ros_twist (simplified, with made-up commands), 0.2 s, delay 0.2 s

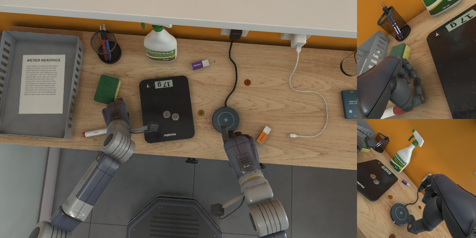R 512 -119 166, 37 8 -93, 86 36 37, 40, tips 15 9 115, 15 84 116, 6 43 74, -10 40 66, -21 39 59. L 592 205 -5, 2 1 -100, -93 -38 -2, 10, tips 18 -29 106, 18 -64 108, 6 -44 69, -10 -40 61, -21 -40 55. Camera 449 19 950, 15 0 -99, 7 -100 1

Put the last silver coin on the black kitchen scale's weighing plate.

right_twist: {linear: {x: 0.000, y: 0.000, z: 0.000}, angular: {x: 0.00, y: 0.00, z: 0.00}}
right_gripper: {position: 0.039}
right_thumb: {thumb_x: 0.000, thumb_y: 0.000, thumb_z: 0.000}
right_index: {index_x: 0.000, index_y: 0.000, index_z: 0.000}
right_middle: {middle_x: 0.000, middle_y: 0.000, middle_z: 0.000}
right_ring: {ring_x: 0.000, ring_y: 0.000, ring_z: 0.000}
right_little: {little_x: 0.000, little_y: 0.000, little_z: 0.000}
left_twist: {linear: {x: -0.001, y: -0.012, z: 0.078}, angular: {x: 0.01, y: -0.12, z: -0.18}}
left_gripper: {position: 0.000}
left_thumb: {thumb_x: -0.005, thumb_y: 0.000, thumb_z: 0.002}
left_index: {index_x: 0.000, index_y: 0.000, index_z: 0.000}
left_middle: {middle_x: 0.000, middle_y: -0.005, middle_z: -0.008}
left_ring: {ring_x: 0.000, ring_y: -0.001, ring_z: -0.006}
left_little: {little_x: 0.000, little_y: -0.007, little_z: -0.005}
